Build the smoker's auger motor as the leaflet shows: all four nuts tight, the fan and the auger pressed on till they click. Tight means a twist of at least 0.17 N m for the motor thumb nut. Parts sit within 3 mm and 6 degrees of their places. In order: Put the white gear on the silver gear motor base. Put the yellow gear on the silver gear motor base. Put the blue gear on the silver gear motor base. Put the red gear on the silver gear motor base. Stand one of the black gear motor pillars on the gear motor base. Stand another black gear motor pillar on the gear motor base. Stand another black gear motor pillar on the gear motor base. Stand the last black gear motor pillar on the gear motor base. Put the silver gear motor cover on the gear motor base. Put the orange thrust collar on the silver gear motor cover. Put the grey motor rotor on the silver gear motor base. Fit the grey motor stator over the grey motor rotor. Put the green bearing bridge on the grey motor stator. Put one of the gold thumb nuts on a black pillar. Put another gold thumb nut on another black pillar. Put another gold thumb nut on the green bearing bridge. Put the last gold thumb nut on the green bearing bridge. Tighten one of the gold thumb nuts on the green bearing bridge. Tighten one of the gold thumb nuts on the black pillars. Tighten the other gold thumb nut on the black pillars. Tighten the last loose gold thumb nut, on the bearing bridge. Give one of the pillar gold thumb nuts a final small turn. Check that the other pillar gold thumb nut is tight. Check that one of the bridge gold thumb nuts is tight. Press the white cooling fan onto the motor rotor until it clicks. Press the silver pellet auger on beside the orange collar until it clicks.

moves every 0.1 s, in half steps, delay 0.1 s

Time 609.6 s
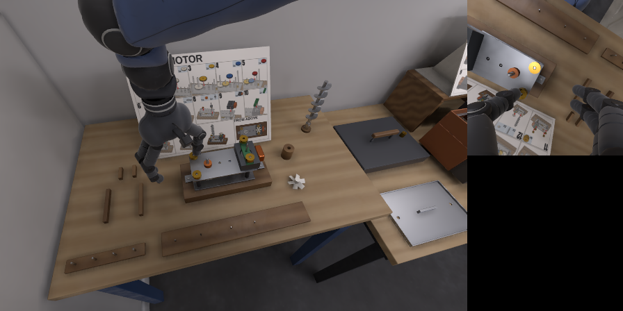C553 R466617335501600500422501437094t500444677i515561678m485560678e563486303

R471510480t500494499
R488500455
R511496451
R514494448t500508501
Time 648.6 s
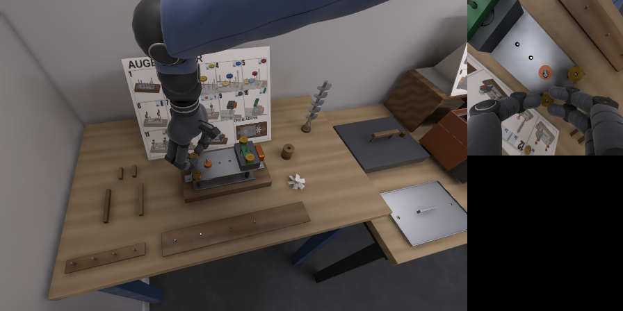C553 R476626343500600500440500420009t500483658i515515659m485515660e569492307

R501496497499538498500t500511494i500490495m500491495
R498496496499538498500t500512493i500489494m500490494
R498496496500538500500t500513492i500488493m500488493
R498496496500536500500m500489494
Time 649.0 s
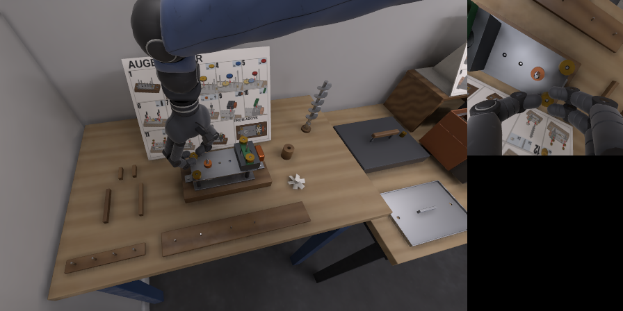C553 R476626343501600500421500439009t500483658i515515660m485515660e570495308

R498496496500526500500
Ri500488494
hold
hold
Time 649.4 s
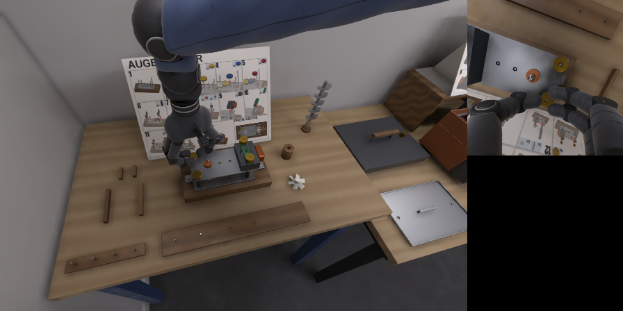C553 R476626342501600500413500451009t500483657i515514660m485515659e572498309

R498496496500512500500e493504499
R498496496500524500500
R498496496502528499500
R498496496500526500500
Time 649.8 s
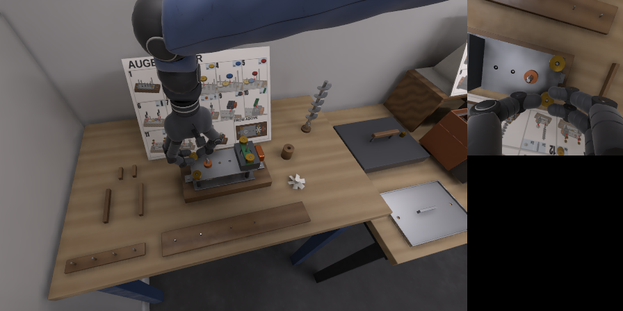C553 R476626342501600500408500461009t500483658i515514660m485515660e572498309

R498496496500526500500
R499496498500526500500
R499496498500518500500
hold
